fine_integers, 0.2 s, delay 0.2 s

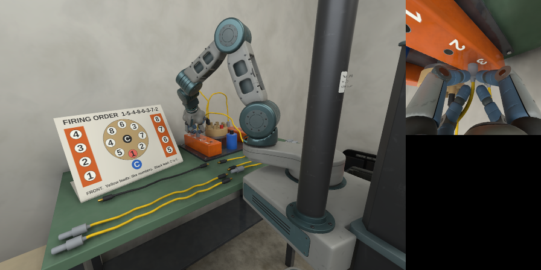R 611 176 123, 58 -31 -76, 80 37 47, 22, tips 0 -20 158, 19 0 158, 0 20 157, -20 0 157. Base. Camera -284 476 355, 90 -33 -27, -36 -93 -5
61142,17594,12341,14528,19520,1365,2164,0,-2019,15752,1937,0,15760,0,2045,15722,-1980,0,15722,0,0,0

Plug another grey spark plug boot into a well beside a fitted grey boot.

58464,18650,15439,14500,19599,1366,2309,0,-2046,15729,1992,0,15729,0,2128,15713,-2140,0,15732,-2,1,-3
